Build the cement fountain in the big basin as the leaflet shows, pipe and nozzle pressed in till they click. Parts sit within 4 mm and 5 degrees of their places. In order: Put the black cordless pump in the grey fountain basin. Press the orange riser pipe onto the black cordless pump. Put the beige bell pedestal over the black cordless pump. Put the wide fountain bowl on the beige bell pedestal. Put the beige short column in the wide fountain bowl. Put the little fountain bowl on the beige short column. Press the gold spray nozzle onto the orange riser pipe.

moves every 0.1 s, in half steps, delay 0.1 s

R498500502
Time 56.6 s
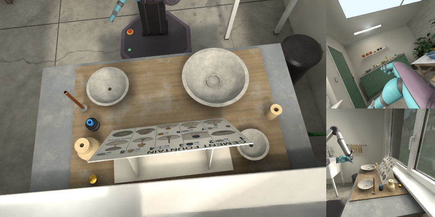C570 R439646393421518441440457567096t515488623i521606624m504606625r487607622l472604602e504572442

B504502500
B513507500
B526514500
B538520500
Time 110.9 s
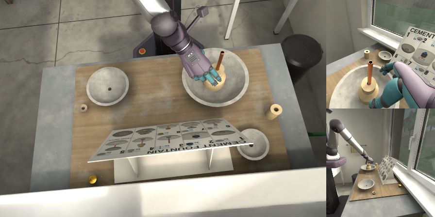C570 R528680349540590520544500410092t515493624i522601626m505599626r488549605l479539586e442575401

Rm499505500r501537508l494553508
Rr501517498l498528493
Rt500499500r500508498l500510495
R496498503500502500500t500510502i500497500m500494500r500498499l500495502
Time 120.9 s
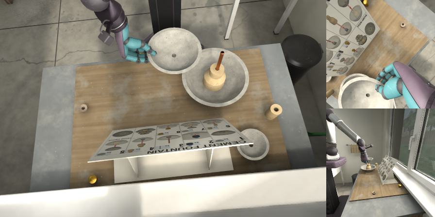C570 R485653349583556503446581479005t515538624i523558625m502558626r487552621l473554610e468548426

R617448481501466496500i497482492
R620462481501466494500
R617480483503468491500e499518454
R607494485503470491500
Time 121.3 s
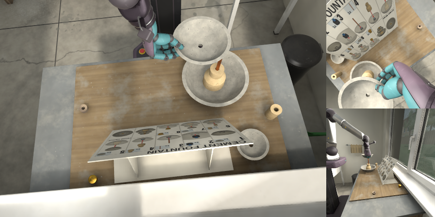C570 R507645346581555521452582468005t515538624i522558625m502558626r487551621l473554610e471549422

R573510490503480491500
R540520496501490494500
R512516500501496496500
hold
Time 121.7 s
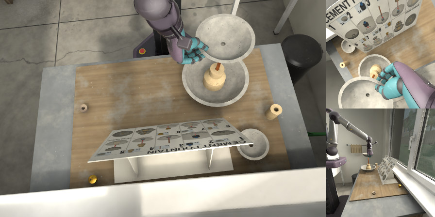C570 R519647345579553531458584464005t515538624i522558625m502558626r487551621l473554610e471551416

R498500500m503485492
hold
hold
R498496502501500496500m500485493
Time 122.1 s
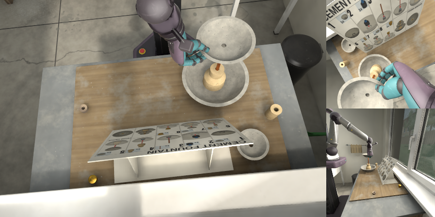C570 R519648345579553532459584464005t516538624i522558625m505559626r487551621l473554610e471552415

hold
R498500502504500497500
R500508498504500501500
R499516496507500503500
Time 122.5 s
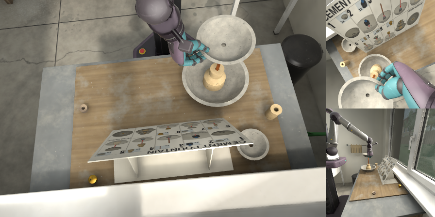C570 R520648345579552532459584465005t515538624i522558625m503558626r488551620l473554610e471552414

R500518498
R500520500
R500518502
R498518502
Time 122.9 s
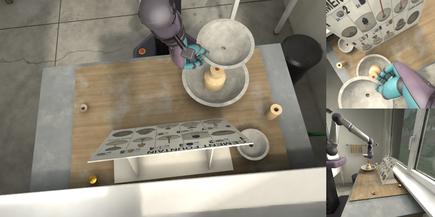C570 R520652344578553533457584466005t515538624i522558625m503558626r488551620l473554610e471554411

R498516502
R498510502
R498504502t503531484m502485492
hold
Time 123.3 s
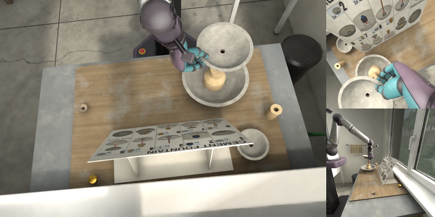C570 R520655344578553533457584466005t515538624i522558625m503558626r488551620l473554610e470555410

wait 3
R498496502502500498500
R496496503
R494496503
hold
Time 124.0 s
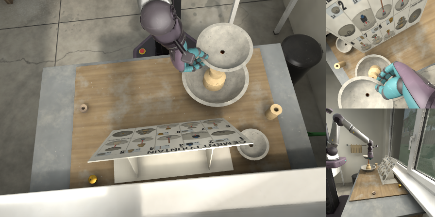C570 R520655344578553533457584467005t515538624i522558625m503558626r488551620l473554610e470555410

hold
hold
R500510502500500498500
R500524502497500496500
R500544502493500495500
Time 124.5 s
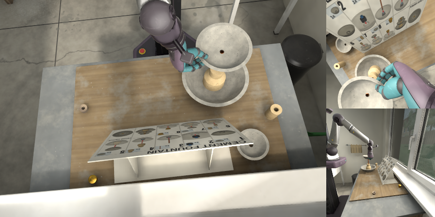C570 R520657344578553533457584466005t515538624i522558625m503558626r488551620l473554610e470555409

R500558500491500495500
R500568502
R500570502
R498566502
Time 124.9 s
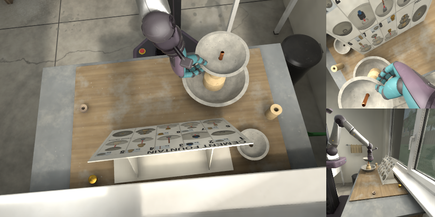C570 R520668344579554531458583462005t515538624i522558625m503558626r488551620l473554610e468559403

R498558502
R498542502
R498526502
R498512502
